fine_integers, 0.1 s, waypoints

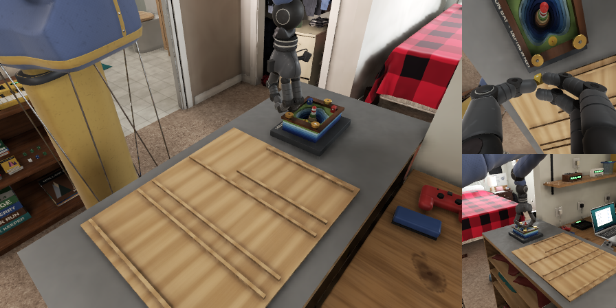R 744 38 980, 1 0 -100, 74 -68 1, 3, tips 0 -16 159, 15 14 161, -15 5 157. Camera 953 -728 1438, -35 69 -63, 91 42 -4
74417,3763,98032,28713,12586,60,277,0,-1551,15864,1517,1433,16089,-1517,521,15743

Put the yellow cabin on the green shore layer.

80256,6677,96925,28464,12788,276,0,0,-989,15546,1517,602,15668,-1517,508,15748
